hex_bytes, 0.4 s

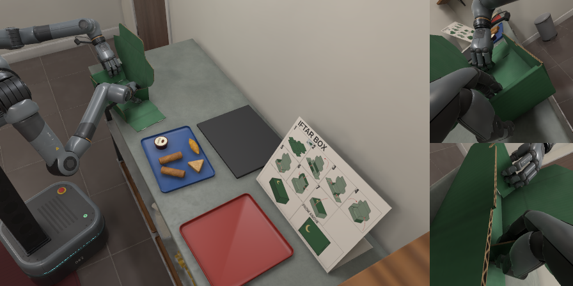R -351 1108 1318, 39 87 30, -30 -18 94, 0, tips 13 40 121, 24 53 123, 6 57 123, -14 60 121. L -513 1078 1490, 8 99 -10, -63 12 76, 45, tips 17 -22 123, 27 -83 125, 6 -84 124, -16 -83 121. Base. Camera 1128, 0 73 69, 100 0 0

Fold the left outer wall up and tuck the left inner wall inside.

8017BB803800800800F227E079281980284680980083E8087FE83F80A7F77D38DE6A27FD80CA378027BC7F77FC82D80080081F80180180D800801800803
